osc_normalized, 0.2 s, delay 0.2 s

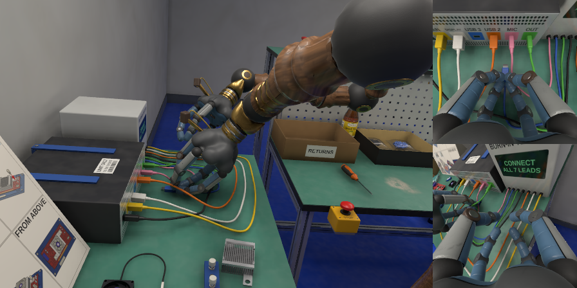R 672 -433 59, 63 54 -56, -18 -59 -78, 36, tips 0 -28 179, 28 0 179, 0 27 179, -27 0 179. L 706 -242 21, 62 -6 -78, 48 -76 44, 4, tips 0 12 178, 13 1 178, 1 -12 179, -13 2 178. Camera 745 492 454, -15 -91 -39, -99 13 8

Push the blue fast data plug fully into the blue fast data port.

[0.000, 0.000, 0.000, 0.000, 0.000, 0.000, 0.63, 0.000, 0.000, 0.000, 0.000, 0.000, 0.000, 0.000, 0.000, 0.000, 0.000, 0.000, 0.000, 0.000, 0.002, 0.013, 0.000, 0.000, 0.000, 1.00, 0.000, 0.007, 0.007, 0.008, 0.001, 0.009, -0.002, -0.014, 0.007, -0.014, -0.002, 0.008]
